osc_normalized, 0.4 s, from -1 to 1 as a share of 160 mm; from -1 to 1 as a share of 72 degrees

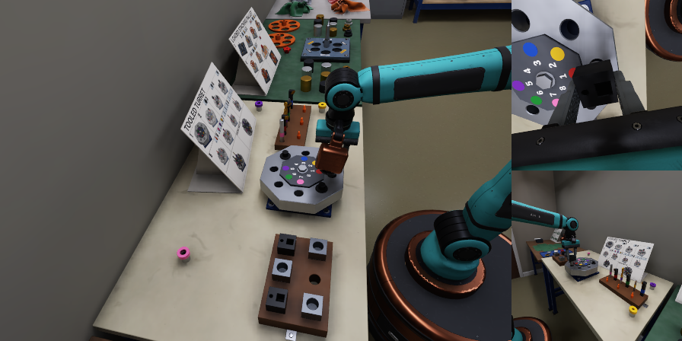R 507 7 950, 0 0 -100, -100 3 0, 44. Camera 557 710 1573, 19 -70 -69, -98 -19 -7

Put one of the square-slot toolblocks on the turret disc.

[0.000, 0.005, -0.053, 0.000, 0.000, 0.000, 0.41]
